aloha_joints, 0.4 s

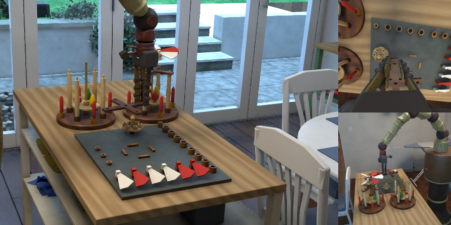R joints 4 38 30 71 0 40 -3, 698 -46 965, 0 -1 -100, -1 -100 1, 23. Torso joints 381. Base. Camera -308 -1543 1561, 56 75 -33, 81 -58 5
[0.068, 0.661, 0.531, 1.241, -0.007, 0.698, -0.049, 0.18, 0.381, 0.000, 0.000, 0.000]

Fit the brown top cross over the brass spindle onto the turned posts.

[-0.067, 0.587, 0.508, 1.273, 0.000, 0.763, -0.086, 0.12, 0.381, 0.000, 0.000, 0.000]
